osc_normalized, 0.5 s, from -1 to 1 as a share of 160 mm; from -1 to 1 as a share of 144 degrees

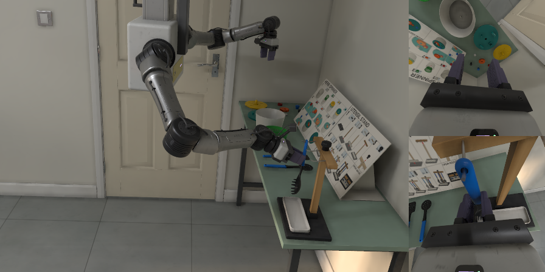R 619 -310 222, 91 10 -41, 11 -99 1, 18. L 472 501 393, -1 1 -100, -66 75 1, 48. Base. Camera 426 -1742 932, -11 90 -42, 99 14 6

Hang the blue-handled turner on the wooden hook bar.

[0.000, 0.000, 0.000, 0.000, 0.000, 0.000, 0.11, 0.000, 0.000, 0.000, 0.000, 0.000, 0.000, -0.02, 0.000, 0.000, 0.000]
